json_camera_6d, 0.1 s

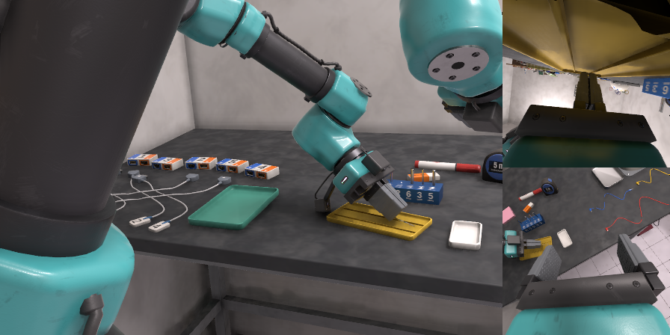R 303 -63 601, 66 32 68, 68 13 -72, 94. L 244 70 902, 63 72 -31, 66 -28 70, 1. Camera 389, -8 -95 -30
{"right": {"position": [0.303, -0.063, 0.601], "rotation": [0.324, -0.937, 0.131, 0.677, 0.133, -0.724], "gripper": 0.094}, "left": {"position": [0.244, 0.070, 0.902], "rotation": [-0.417, 0.642, 0.644, 0.656, -0.277, 0.702], "gripper": 0.001}}

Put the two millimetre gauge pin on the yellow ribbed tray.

{"right": {"position": [0.303, -0.063, 0.601], "rotation": [0.324, -0.937, 0.131, 0.677, 0.133, -0.724], "gripper": 0.094}, "left": {"position": [0.244, 0.070, 0.903], "rotation": [-0.417, 0.641, 0.644, 0.656, -0.278, 0.702], "gripper": 0.016}}
